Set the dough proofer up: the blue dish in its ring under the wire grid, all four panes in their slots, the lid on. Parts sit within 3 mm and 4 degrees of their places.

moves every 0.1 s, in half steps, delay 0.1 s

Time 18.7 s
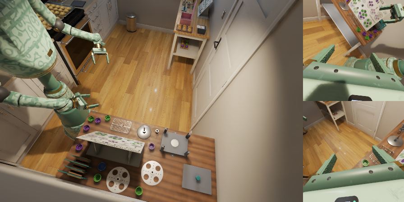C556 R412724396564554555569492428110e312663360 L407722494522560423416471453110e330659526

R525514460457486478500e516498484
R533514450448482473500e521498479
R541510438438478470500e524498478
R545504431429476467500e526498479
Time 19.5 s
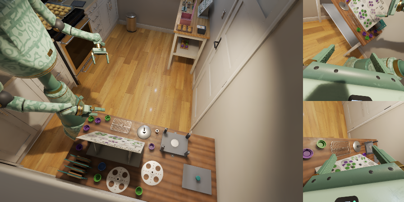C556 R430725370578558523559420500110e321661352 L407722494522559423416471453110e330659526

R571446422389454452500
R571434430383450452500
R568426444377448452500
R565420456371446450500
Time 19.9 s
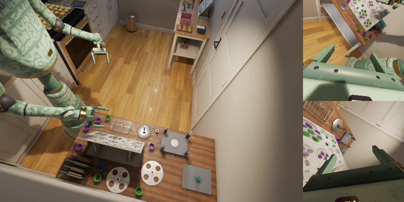C556 R445713355591541511517440578110e329659344 L407722494522559423416471453110e330659526

R556420470369442450500
R545426483367440451500
R534436492366440453500
R522450497368438454500
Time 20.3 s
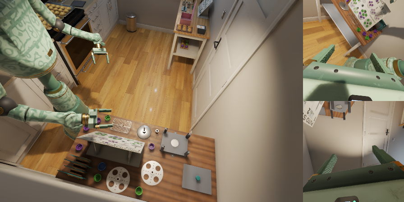C556 R456697350595521523471534590110e338654337 L407722494522559423416471453110e330659526

R511466499369434456500e534468467
R499482496373434457500e533468469
R489498488378432461500e531464468
R481512475384432467500e527462469
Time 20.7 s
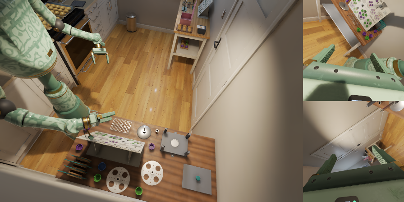C556 R458691349585524547470595506110e345647330 L407722494522559423416471453110e330659526

R470524461391432474500e524462470
R465528447400432478500e522464471
R460530435408434485500e521464473
R457530423415436492500e518464476
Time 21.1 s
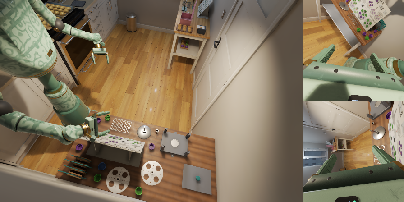C556 R452696340566551556505571430110e351639324 L407722494522559423416471453110e330659526

R455526416423440497500e516466478
R453520411432444501500e513468479
R453514411442450505500e510470482
R456508415449456507500e507474485
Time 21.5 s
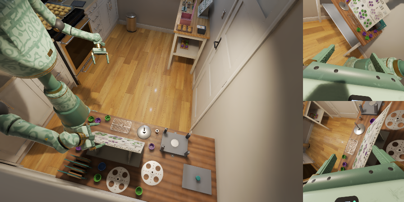C556 R442701322545577545542526413110e354632319 L407722494522559423416471453110e330659526

R460502422457462509500e506476487
R463500432465468510500e506480489
R470496442472474510500e507482492
R475496454479480508500e502488492
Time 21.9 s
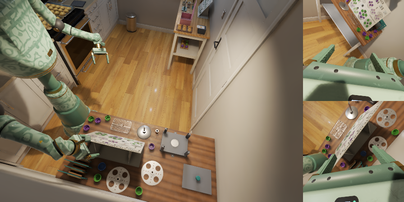C556 R434702306530591530563505423110e355627316 L407722494522559423416471453110e330659526

R483496467486488506500e499492496
R488498484492494504500e501496498
R496498494
hold
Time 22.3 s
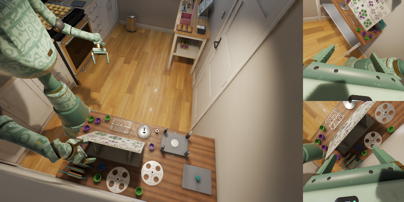C556 R431701300524594524569500428110e355625315 L407722494522559423416471454110e330659526

hold
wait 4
Re496504494 Le497506503
R500498500 L500498500
Re494508492 Le492512506
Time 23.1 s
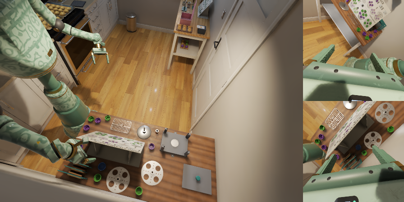C556 R431701300524594524569500428110e355626315 L407722494522559423416471453110e330659526

Re492508491 Le492514506
Re492510491 Le491518508
Re492508491 Le493516508
Re492510491 Le493518510
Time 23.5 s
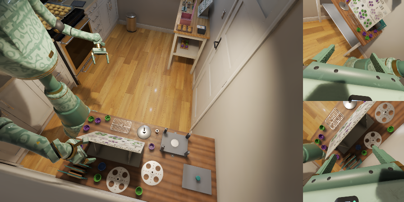C556 R431701300524594524569500428110e354627313 L407722494522560423416471453110e328662527

Re490512491 Le493520510
Re491514489 Le490522512
Re491514489 Le492524512
Re491516489 Le492526512
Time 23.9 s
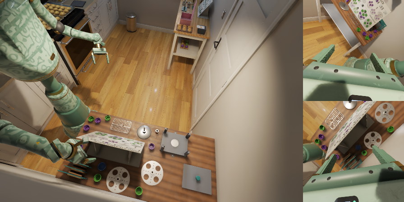C556 R431701300524594523569500428110e352630311 L407722494522560423416471453110e326666530

Re491516489 Le491526514
Re491516489 L500498500e493528517
Re491518489 L500498500e493528515
Re493518489 Le493530515
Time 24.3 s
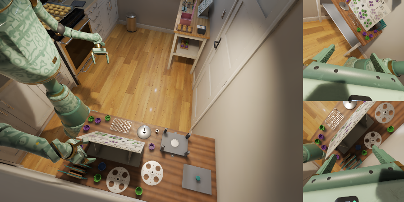C556 R431701300524594524569500428110e350633309 L407722494523560423416471453110e324672533

Re493520489 Le495530517
Re493520489 Le496532520
Re493522489 Le496532520
Re495522490 L500498500e498532518
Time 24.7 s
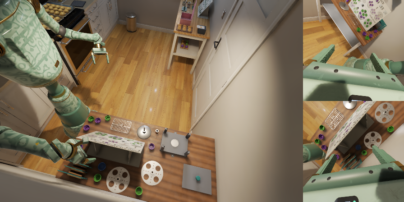C556 R431701300524594523569500428110e349637306 L407722494522560423416471453110e323678536

Re494522492 Le498530518
Re496520492 Le500530519
Re496522492 Le500530519
Re496522492 L500498500e501530517
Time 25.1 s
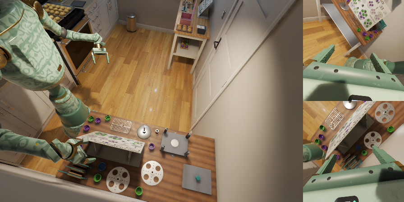C556 R431701300524594523569500428110e348642304 L407722494522560423416471453110e323685540

Re498522493 Le503528518
R500498500e498522493 Le503528518
Re497524495 Le505528518
Re499524496 Le505528518
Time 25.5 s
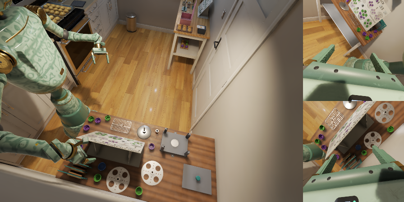C556 R431701300524594523569500428110e347647303 L407721494522560423416471453110e323691544

Re499524496 Le507528519
Re499526496 Le507528519
Re501528496 Le507528519
Re501528496 L502500501e508526520
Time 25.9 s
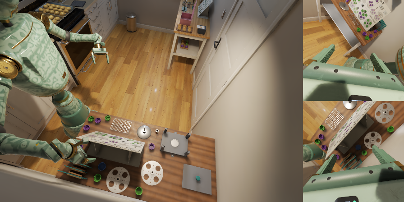C556 R431701300524594523569500428110e347652302 L407721494522560423416471453110e324697548

Re503530497 Le508526520
Re503530499 Le510522522
Re503530499 Le509512530
Re504530499 Le509502537
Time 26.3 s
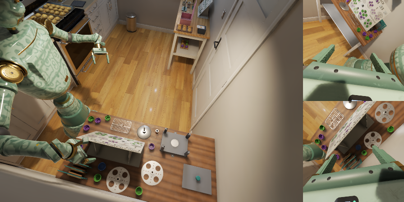C556 R431701300524594523569500428110e347658301 L408722494522560423416471453110e326702552

Re506530500 Le511494539
Re506530500 Le511488539
Re506530500 Le511486537
Re506530500 Le510486535
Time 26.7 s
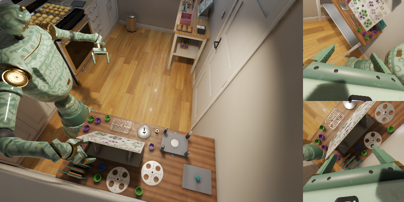C556 R431701300524594524569500428110e348664301 L407722494522560423416471453110e328701560

Re508530501 Le511488531
Re510532501 Le510490526
Re510532501 Le509492524
Re512532502 Le510494522
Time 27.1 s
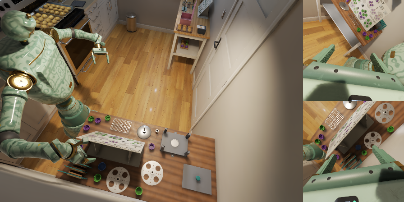C556 R431701300524594523569500428110e350671301 L407722494522560423416471453110e330699567

Re514534502 Le509498518
R500500500e512530502 Le508498515
Re510524501 Le506496513
Re510520501 L500500500e505496510
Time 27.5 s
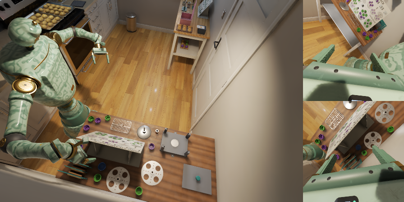C556 R431701300524594524569500428110e352677301 L407722494522560423416471453110e332698571

Re510518501 Le504496508
R500502500e508518501 Le503498505
Re508516501 Le503500505
L500502500
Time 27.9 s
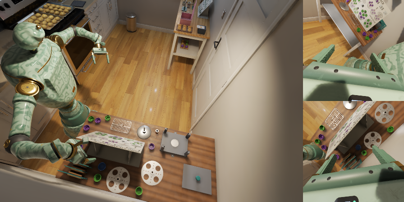C556 R431701300524594524569500428110e354681301 L407722494522560423416471453110e333697573

Re506510500 Le501500503
Re504510501 Le501498503
Re504510499 Le501500503
hold
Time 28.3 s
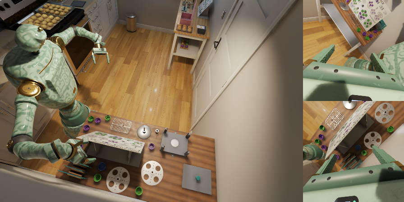C556 R431701300524594524569500428110e356684301 L407722494522560423416471454110e334696574

hold
hold
hold
hold
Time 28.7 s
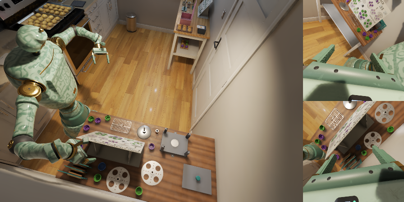C556 R431701300524594524569500428110e356684302 L407722494522560423416471454110e334696574

L500500500
Re502506501 L500498500e499498502
R497498501e506510500 Le501496504
Re510516501 L498498499e503498505
R500498500e514520502 Le502498507
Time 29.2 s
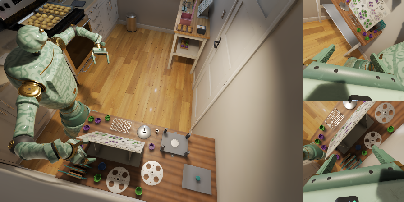C556 R431701300524594524569500428110e356685302 L407722494522559423416471454110e334696574

Re516522503 Le503498505
R500500500e516522503 L500500500e503500505
Re512518502 Le501502503
R500502500e510514501 L500502500e501504503
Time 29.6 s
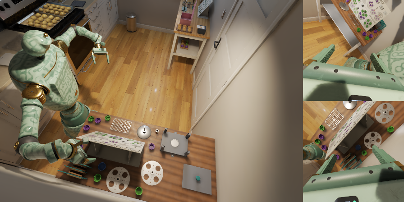C556 R431701300524594524569500428110e359689302 L407722494522560423416471453110e334696575

Le499504502
R498500499 L498500499
hold
hold
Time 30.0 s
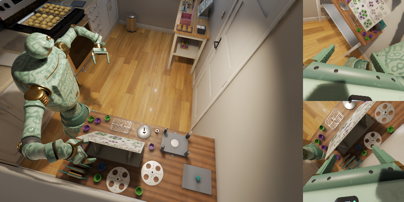C556 R431701300524594524569500428110e361691302 L407722494522560423416471454110e335696575

hold
R500520500500500500469 L494484506499500496500
R501542498 L481468513501502492500
R500568494e465512491 L460462525502504482500e428380488
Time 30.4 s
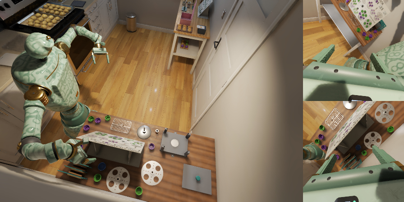C556 R431703300524594524569500428102e360692302 L407721494523559423416472454110e333694576

R501584492 L446464537502504473500e397388475
R499582496500502500500 L447466542502500473500e390450477
R499572497 L450472537501502477500e406516485
R501566496 L456478534500504479500e418552488
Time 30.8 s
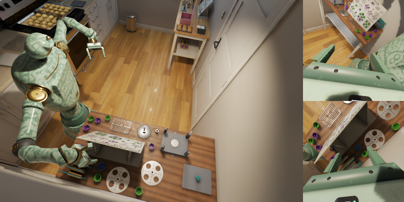C556 R431719298524594523569500428079e353694300 L397713501531556423412486454110e314674572

R502572494 L454480533503504478500e423570484
R502578492 L452478531503504478500e428590481
R501586492501502498500 L453478529502506480500e447600481
R500596494 L465486524503506484500e467596485
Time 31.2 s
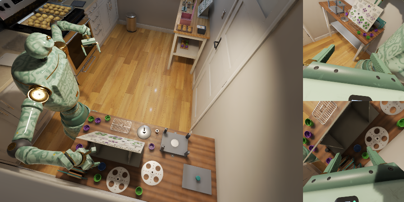C556 R432734298524594523569500428079e349693299 L388708508539551423410502456110e296688568

R502600492 L478492516503504490500e490574491
R504600493 L489496507501502496500e499542496
R502588492
R500562494498502499500
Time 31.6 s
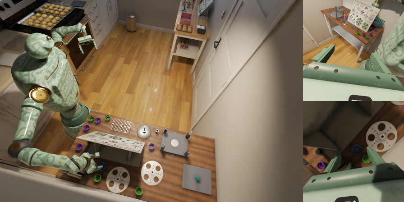C556 R432755296524594524568501427079e349696299 L382706512541548423410510458110e292704565

R499540497
R500518500
hold
hold
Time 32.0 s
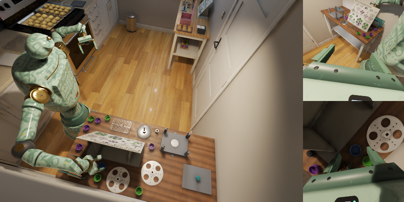C556 R432765295525594523568500426079e350699300 L382706512541548423410510458110e292704565

hold
hold
R502518501
R502540501
R501562503503500499500
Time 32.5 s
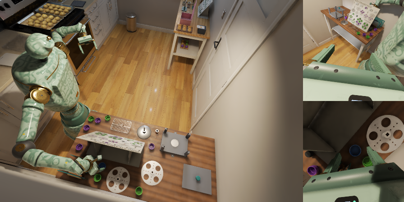C556 R433768295525594523568500426079e350699300 L382706512541548423410510458110e292704565

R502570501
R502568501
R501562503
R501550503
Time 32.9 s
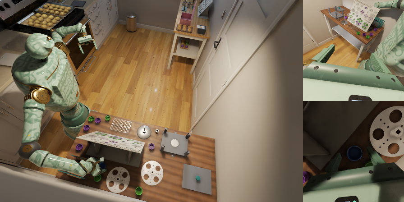C556 R433782296525594524568500426079e353705301 L382706512541548423410510458110e292704565

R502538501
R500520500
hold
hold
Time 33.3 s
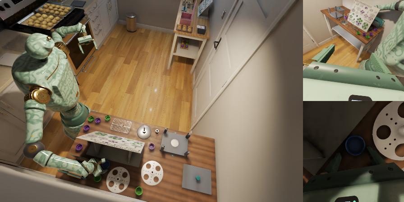C556 R433789296525594524568500426079e355710302 L382706512541548423410510458110e292704565

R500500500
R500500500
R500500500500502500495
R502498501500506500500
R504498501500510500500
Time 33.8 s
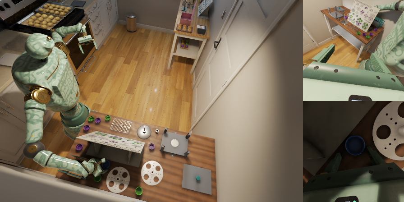C556 R434789296526594523567500426075e355710302 L382706512541548423410510458110e292704565

R506498502500514500500
R508500502500522500500
R510500503498530499500
R513498504498530499500
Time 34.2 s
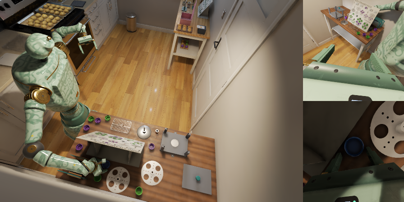C556 R435789296528594521559500419074e355709302 L382706512541548423410510458110e292704565

R517498505500526500500
R521498507500518500500
R524498510
R520498509500502500500
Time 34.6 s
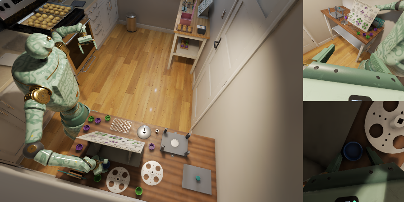C556 R438788297531594514543500409074e355710302 L382706512541548423410510458110e292704565

hold
hold
hold
hold
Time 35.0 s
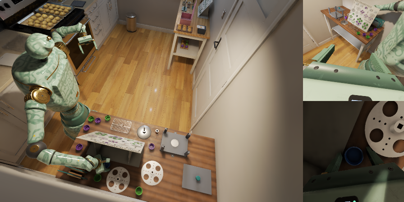C556 R441788298531594514542500409074e357711303 L382706512541548423410510458110e292704565

R499500502500500500472
hold
hold
hold
R500496500 L502502501
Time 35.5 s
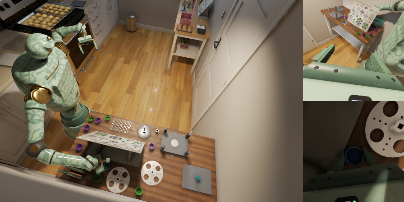C556 R441788299531594514542500409054e357711303 L382706512541548423410510458110e292704565

R500478500 L506514506499494496500
R500452500500500500490 L512528514499488491500
R498422499 L520548523499482485500e469530473
R497400501 L529564533500478481500e465542470
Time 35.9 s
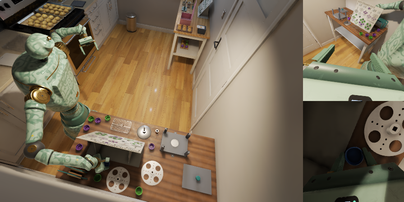C556 R441782299531594514542500409054e356709302 L384710514547546425413513453110e290705564

R499388504500500500500 L533570536498474479500e465550464
R498386506 L531566535498474480500e470552463
R499384504 L523550526500480485500
R498384506 L513532517501488490500
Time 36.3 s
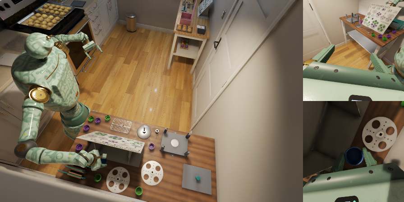C556 R441758299531594514541499409054e352700300 L391724520566536434425524439110e284715557

R497386510 L506516508
R496386511
R495386515 L500500500500498500500
R492388518
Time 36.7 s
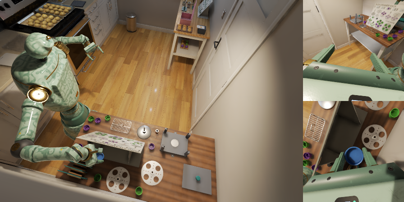C556 R440734301531594514541499409054e351695300 L392727522569534437428527436110e283718555

R490390526
R487396536
R480418550500498500500
R474446563
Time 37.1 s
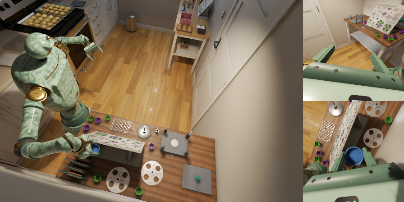C556 R437711307532594514541499409054e355694301 L392727522570534437429527435110e282718554

R467480578
R463504589502498501500
R461516601
R461518607502498501500
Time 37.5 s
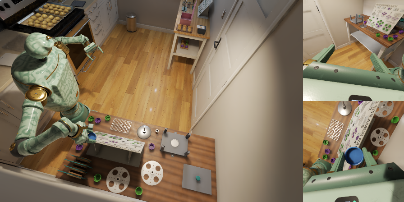C556 R430708324532594514542499409054e353692300 L392727522570534437428527435110e282718554

R463520610
R464520612502496501500
R468520614
R470518612
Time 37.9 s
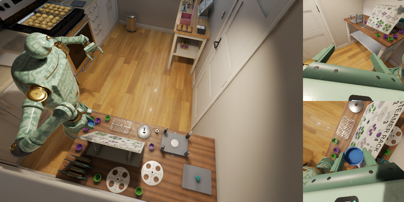C556 R422711347532594514543498410054e353693300 L392727522570534437428527435110e282718554

R474518614501498503500
R476520614501496503500
R478520615
R480518615502498501500
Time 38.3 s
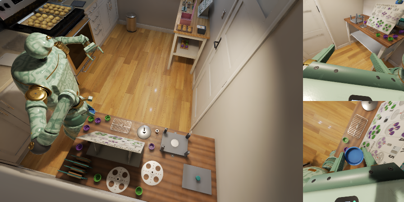C556 R417715371531594514545499411054e368699305 L392727522570534437428527435110e282718554

R484516617
R486516615502498501500e596500575
R489518614502496501500e587486582
R491518613e579480588
